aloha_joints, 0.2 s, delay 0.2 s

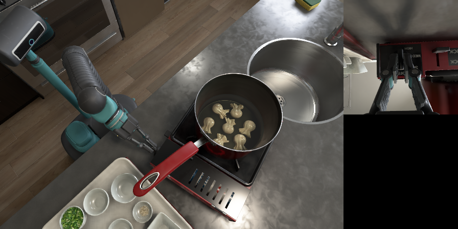R joints 103 -9 78 22 63 -26, 23 -495 961, 16 -77 -61, 98 20 1, 9. Torso joints 56. Camera -47 -698 1644, 27 31 -91, 70 -71 -3
[1.805, -0.149, 1.366, 0.392, 1.094, -0.456, 0.09, 0.056]

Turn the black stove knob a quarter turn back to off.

[1.801, -0.149, 1.366, 0.387, 1.094, -0.444, 0.31, 0.056]
